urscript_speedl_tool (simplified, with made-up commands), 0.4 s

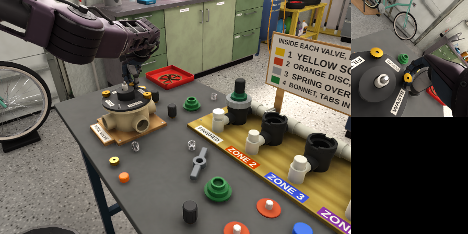R -157 358 787, 0 100 -1, -60 1 80, 15, tips 10 24 103, 22 51 105, 6 53 105, -8 33 51, -17 33 46. Base. Camera 471, -2 53 85, 100 5 0

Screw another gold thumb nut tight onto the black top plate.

speedl(in_tool([0.001, 0.000, -0.001, 0.00, -0.01, 0.72]), a=5)
rq_move(255)
set_thumb([0.006, 0.002, -0.001])
set_index([0.000, 0.003, 0.001])
set_middle([-0.001, -0.003, 0.000])
set_ring([0.000, 0.000, -0.005])
set_little([-0.001, 0.000, -0.003])
set_base([0.000, 0.000, 0.000])
